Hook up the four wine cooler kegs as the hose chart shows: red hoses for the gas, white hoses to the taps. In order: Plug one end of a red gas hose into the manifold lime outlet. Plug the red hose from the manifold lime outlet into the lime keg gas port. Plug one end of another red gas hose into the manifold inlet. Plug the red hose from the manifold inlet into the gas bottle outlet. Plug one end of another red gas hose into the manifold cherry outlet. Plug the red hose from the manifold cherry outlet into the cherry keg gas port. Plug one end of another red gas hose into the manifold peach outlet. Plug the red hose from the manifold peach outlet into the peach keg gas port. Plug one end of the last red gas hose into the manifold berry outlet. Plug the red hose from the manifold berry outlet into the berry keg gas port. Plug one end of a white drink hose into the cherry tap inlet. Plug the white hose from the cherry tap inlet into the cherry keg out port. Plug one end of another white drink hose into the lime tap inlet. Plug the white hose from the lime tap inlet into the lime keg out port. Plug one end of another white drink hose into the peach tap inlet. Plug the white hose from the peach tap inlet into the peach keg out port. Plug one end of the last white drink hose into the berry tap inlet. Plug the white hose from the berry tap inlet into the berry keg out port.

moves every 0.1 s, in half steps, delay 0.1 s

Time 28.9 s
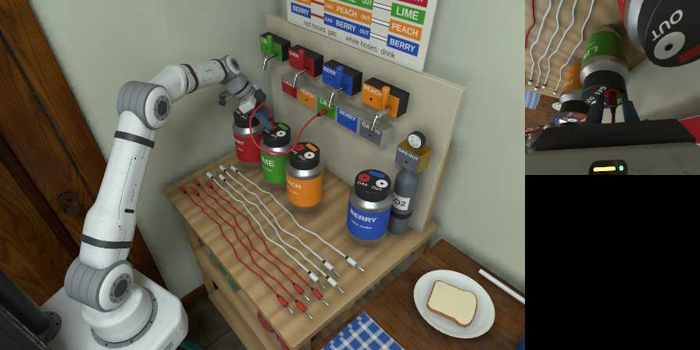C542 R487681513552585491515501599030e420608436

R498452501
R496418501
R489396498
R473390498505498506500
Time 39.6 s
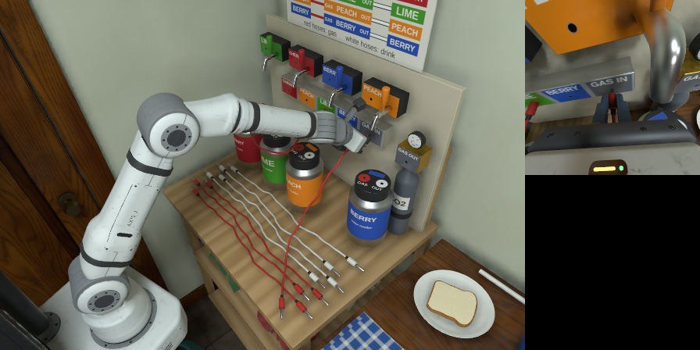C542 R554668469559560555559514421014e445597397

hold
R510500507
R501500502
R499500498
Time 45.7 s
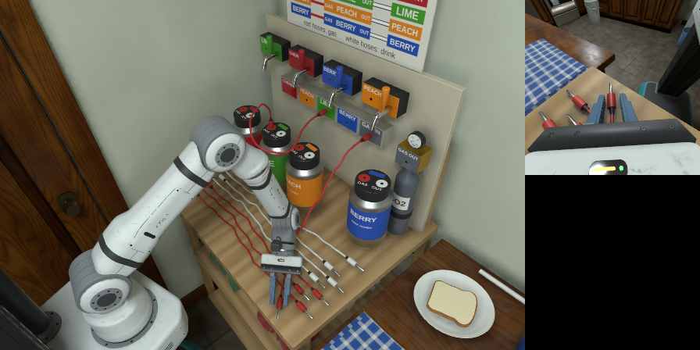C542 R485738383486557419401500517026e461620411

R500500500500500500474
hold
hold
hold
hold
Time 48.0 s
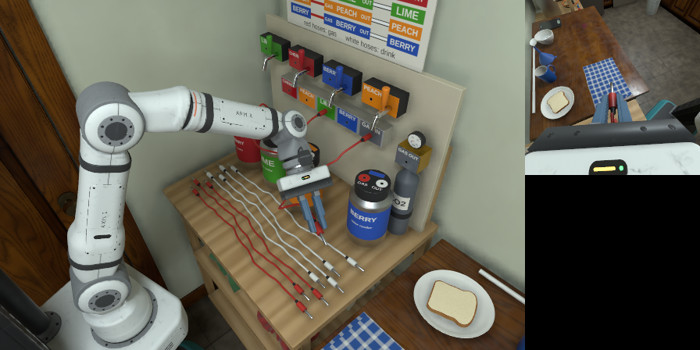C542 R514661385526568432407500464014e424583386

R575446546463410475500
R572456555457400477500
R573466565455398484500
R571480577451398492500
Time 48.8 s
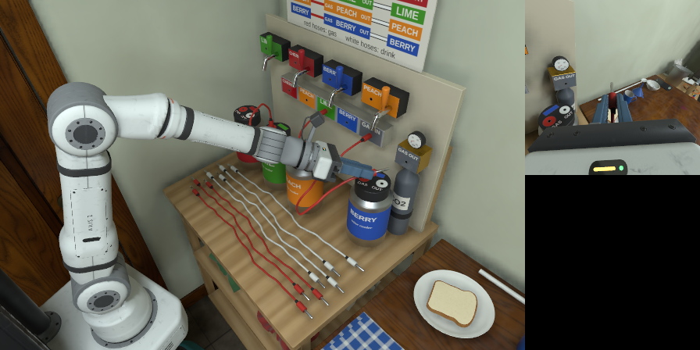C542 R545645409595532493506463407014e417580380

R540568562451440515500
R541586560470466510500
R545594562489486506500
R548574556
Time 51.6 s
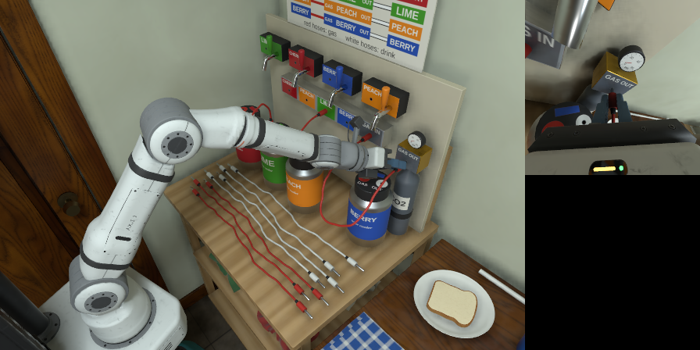C542 R571667437587544521547437438014e447597393

R525500519
R509500506
R500500500
R499500498
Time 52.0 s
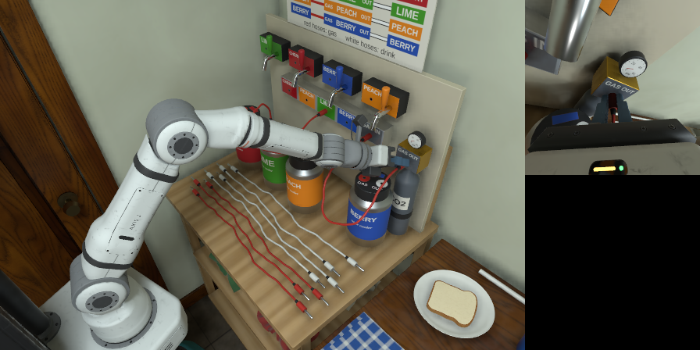C542 R574667439588543522547437438014e448598394

hold
hold
R499500498500500500516
hold
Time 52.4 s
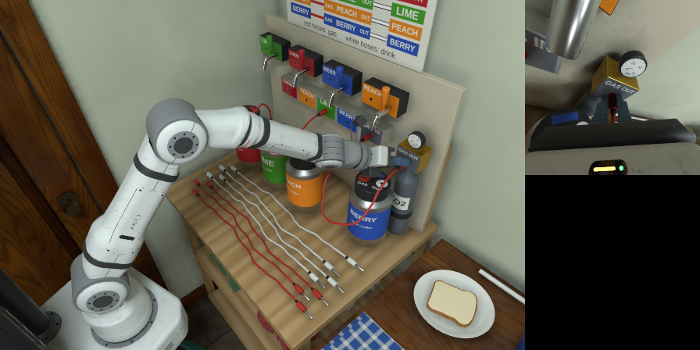C542 R574667439588542523547437438014e448598393

hold
hold
R496494498
R478476484
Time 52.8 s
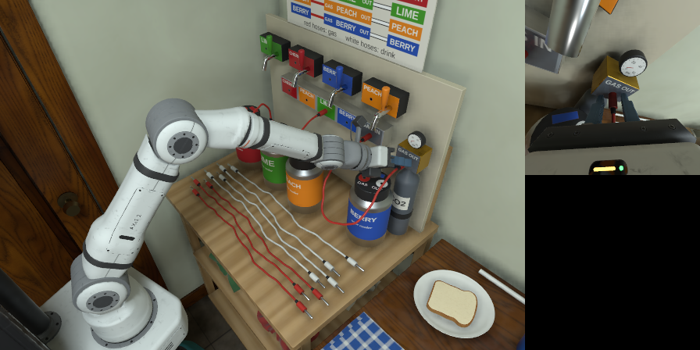C542 R573667439588542523547437438030e448598393

R455454467
R435428451
R428412445503502500500
R425402441519514498500
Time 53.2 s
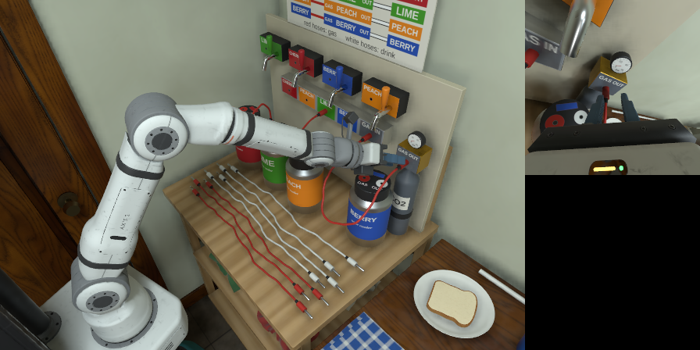C542 R565659433588542523546437438030e439590388

R424402440536530495496
R413418433548540496500
R399440424552544498500
R387470418553546500500
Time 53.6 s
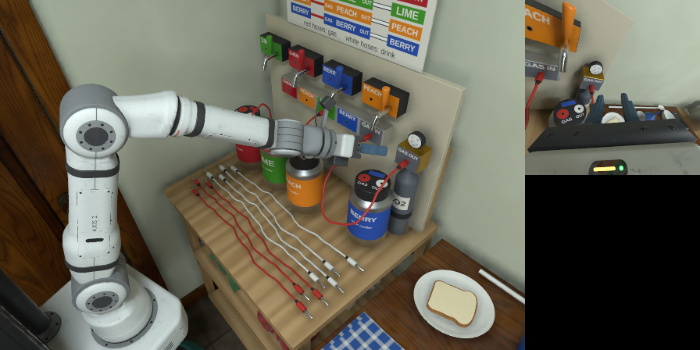C542 R549640421592536516533452419028e417580379

R381496417550546502500
R383522419546546505500
R385544419543546507500
R395574429538546511500
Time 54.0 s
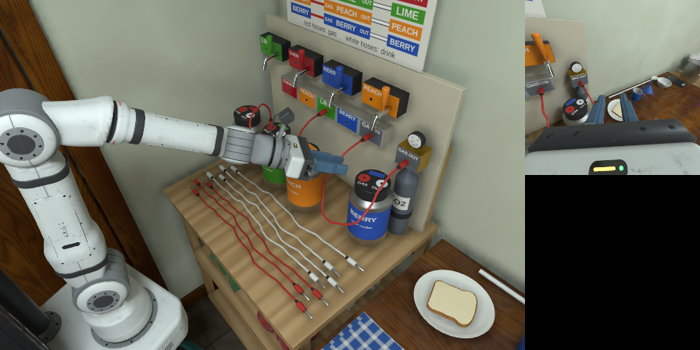C542 R525637404594534498504485401026e395575370

R412602441532546516500
R434628457526548521500
R452642466520550523500
R466650478513552523500
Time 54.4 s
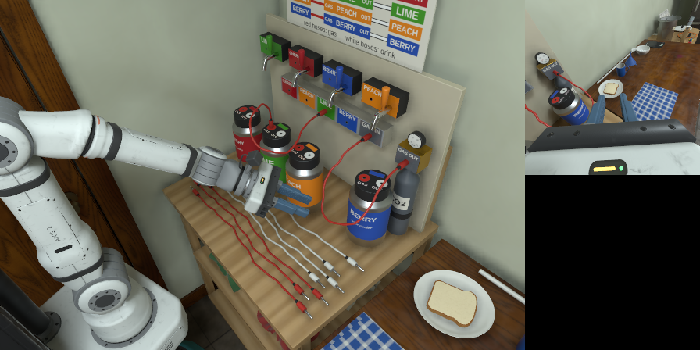C542 R506656391587545479472508404026e390575368

R475652484505554524500
R477650487499554518500
R479646489495552514500
R482638489493546510500
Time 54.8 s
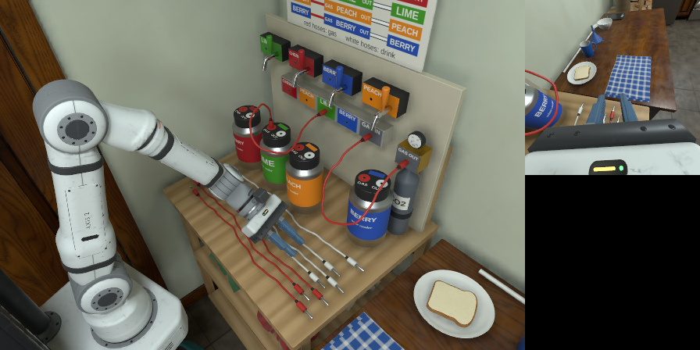C542 R500687387566558452438506422026e415580384

R486628491492536506500
R488616494495520504500
R493604498
R496586498
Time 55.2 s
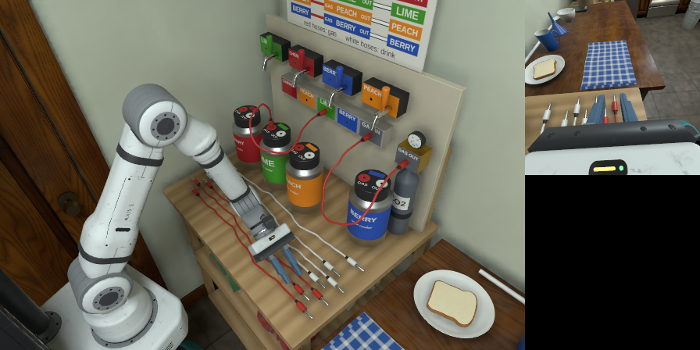C542 R497715386548558434420500441026e439595403

R499566498
R498538501
hold
hold
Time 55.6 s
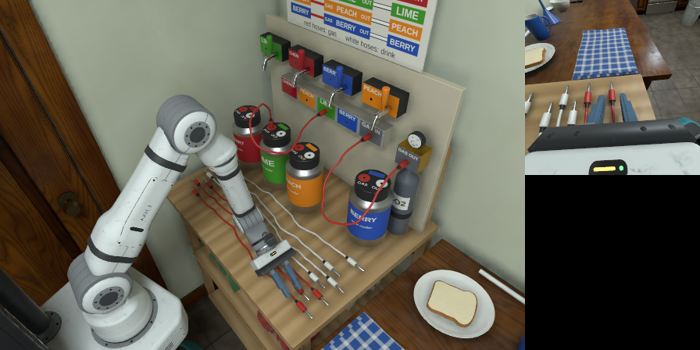C542 R497729385548558434419500441026e448605410

hold
R510508487
R519518475499500498500
R521526469
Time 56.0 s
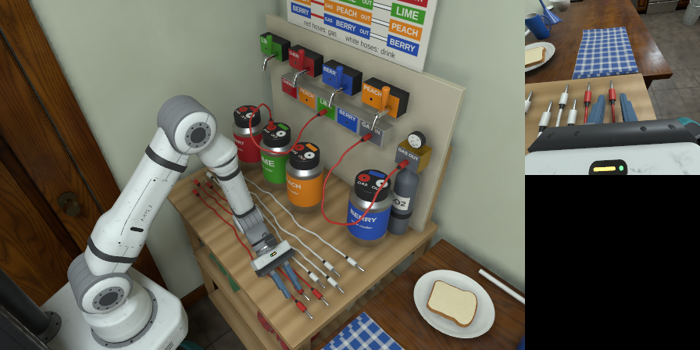C542 R497730385548558435420500440026e449606409

R518526474
R511528484
R505526494500498500500
R500518500
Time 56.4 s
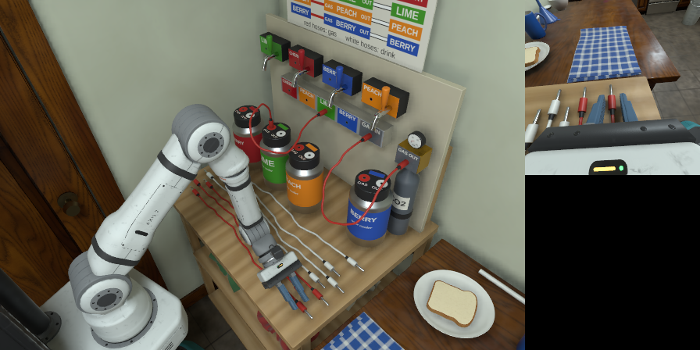C542 R501735380549558434420500441026e455611408

hold
hold
R500498500500500500474
hold
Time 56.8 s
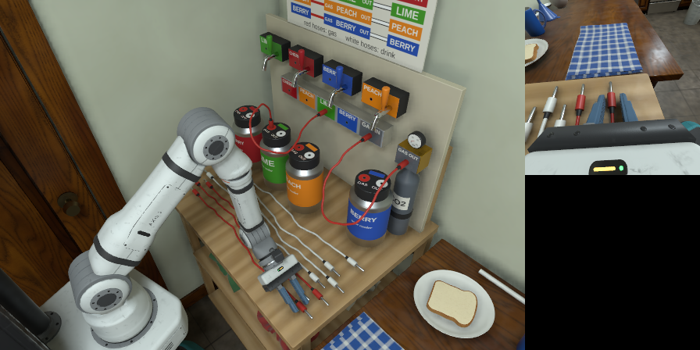C542 R501738380549558435420500440026e457613409

hold
hold
hold
hold
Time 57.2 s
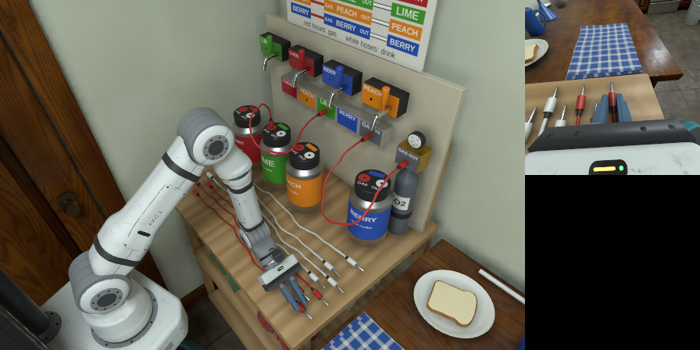C542 R501737380549558435420500440014e457613409

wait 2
R499468498
R494432499497500500500
R473402498494500499500
R452390499488500501500
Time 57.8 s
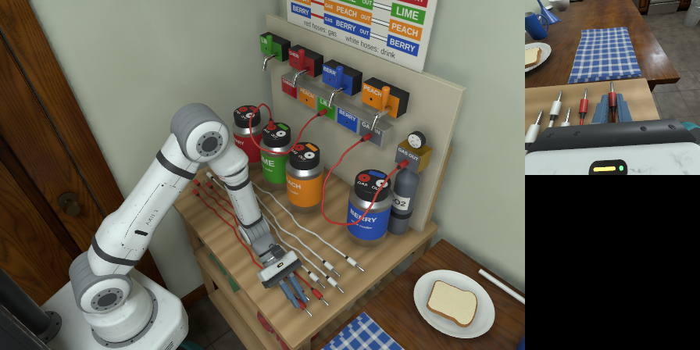C542 R501731380549557434420500440014e452607406

R444382512484498499500
R446378528485494497500
R454380548486494495500
R461380560491494494500
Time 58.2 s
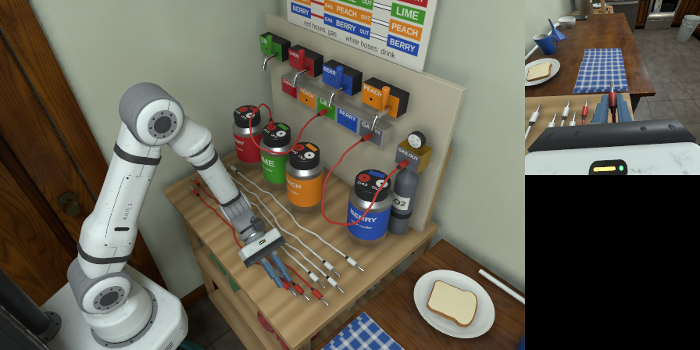C542 R490707382551551431422495438014e433591401

R467382568496496495500
R467384573502498496500
R470388576508500497500
R473390581510500500500
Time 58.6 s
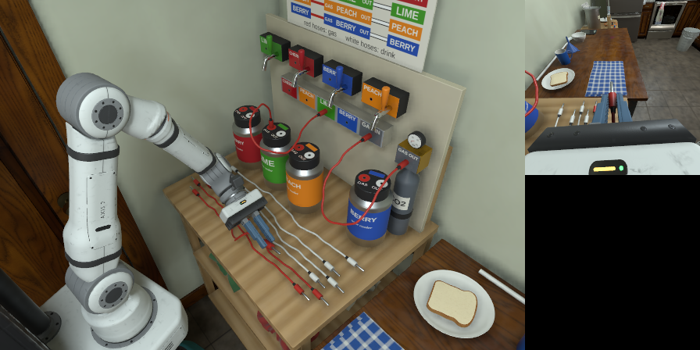C542 R482683396555547431423496436014e412581394

R483394586514502505500
R492400594515502506500
R511412607515492506500
R530426615514478505500
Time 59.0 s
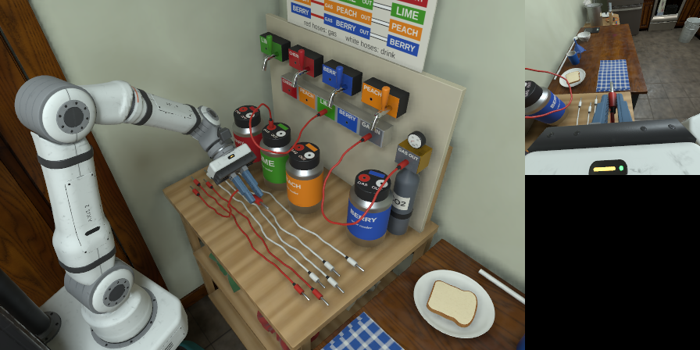C542 R478661413553555436423500436014e403578387

R551444620510466503500
R565458624506458501500
R569472631502454499500
R563480635498452497500
